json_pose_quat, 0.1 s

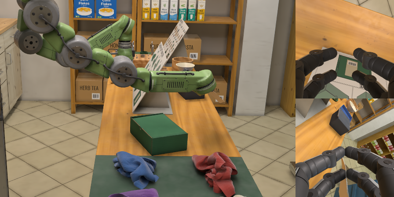R 747 -49 1049, 38 87 -32, 59 5 81, 0, tips 19 -6 146, 18 7 146, -18 8 146, -18 -5 146. L 496 266 999, 0 0 -100, 0 100 0, 22, tips 19 19 147, 18 -19 146, -18 -19 147, -18 19 147. Base. Camera -39 -1673 1592, 30 90 -33, 95 -31 3
{"right": {"position": [0.747, -0.049, 1.049], "rotation": [0.040, -0.373, -0.722, -0.582], "gripper": 0.000, "thumb": [0.019, -0.006, 0.146], "index": [0.018, 0.007, 0.146], "middle": [-0.018, 0.008, 0.146], "ring": [-0.018, -0.005, 0.146]}, "left": {"position": [0.496, 0.266, 0.999], "rotation": [0.001, -0.002, 1.000, 0.001], "gripper": 0.022, "thumb": [0.019, 0.019, 0.147], "index": [0.018, -0.019, 0.146], "middle": [-0.018, -0.019, 0.147], "ring": [-0.018, 0.019, 0.147]}, "base": [0.000, 0.000, 0.000]}

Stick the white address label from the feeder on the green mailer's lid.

{"right": {"position": [0.744, -0.051, 1.051], "rotation": [0.041, -0.372, -0.722, -0.583], "thumb": [0.019, -0.004, 0.145], "index": [0.018, 0.003, 0.145], "middle": [-0.018, 0.005, 0.145], "ring": [-0.018, -0.001, 0.145]}, "left": {"position": [0.494, 0.264, 1.000], "rotation": [0.001, -0.002, 1.000, 0.002], "gripper": 0.023, "thumb": [0.019, 0.020, 0.146], "index": [0.018, -0.020, 0.146], "middle": [-0.018, -0.019, 0.146], "ring": [-0.018, 0.019, 0.146]}, "base": [-0.014, -0.029, -0.053]}
